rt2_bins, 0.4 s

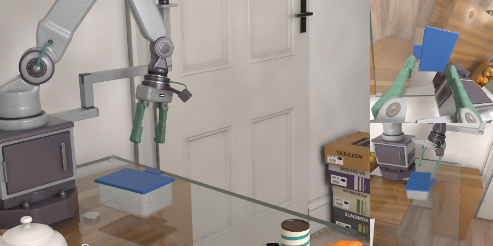R 171 242 164, -2 -24 -97, 11 -97 24, 70. Camera 1297 -663 546, -72 65 -24, 68 73 -4

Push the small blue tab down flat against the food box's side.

0 123 123 105 114 129 133 77
